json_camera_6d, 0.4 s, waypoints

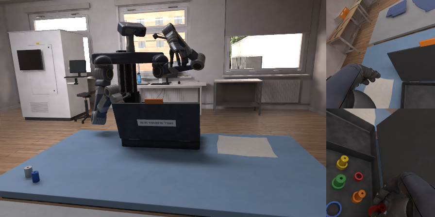R -192 108 1260, 3 98 21, 79 11 -60, 10, tips 15 34 124, 23 57 125, 6 59 125, -10 43 56, -22 42 51. L 73 -247 1255, 3 98 21, -41 -18 89, 96, tips 15 12 123, 21 -106 124, 4 -106 125, -13 -107 122, -28 -104 102. Base. Camera 470, -3 -98 -21
{"right": {"position": [-0.192, 0.108, 1.260], "rotation": [0.611, -0.185, 0.770, 0.791, 0.110, -0.602], "gripper": 0.010, "thumb": [0.015, 0.034, 0.124], "index": [0.023, 0.057, 0.125], "middle": [0.006, 0.059, 0.125], "ring": [-0.010, 0.043, 0.056], "little": [-0.022, 0.042, 0.051]}, "left": {"position": [0.073, -0.247, 1.255], "rotation": [-0.910, 0.114, -0.398, -0.413, -0.183, 0.892], "gripper": 0.096, "thumb": [0.015, 0.012, 0.123], "index": [0.021, -0.106, 0.124], "middle": [0.004, -0.106, 0.125], "ring": [-0.013, -0.107, 0.122], "little": [-0.028, -0.104, 0.102]}, "base": [0.000, 0.000, 0.000]}

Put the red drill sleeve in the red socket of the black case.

{"right": {"position": [-0.089, 0.114, 1.254], "rotation": [0.812, -0.143, 0.566, 0.583, 0.150, -0.798], "gripper": 0.000, "thumb": [0.014, 0.047, 0.120], "index": [0.022, 0.052, 0.123], "middle": [0.005, 0.051, 0.122], "ring": [-0.010, 0.043, 0.056], "little": [-0.022, 0.042, 0.051]}, "left": {"position": [0.074, -0.247, 1.255], "rotation": [-0.910, 0.115, -0.398, -0.413, -0.183, 0.892], "gripper": 0.096, "thumb": [0.015, 0.012, 0.123], "index": [0.021, -0.106, 0.124], "middle": [0.004, -0.106, 0.125], "ring": [-0.013, -0.107, 0.122], "little": [-0.028, -0.104, 0.102]}, "base": [0.000, 0.000, 0.000]}
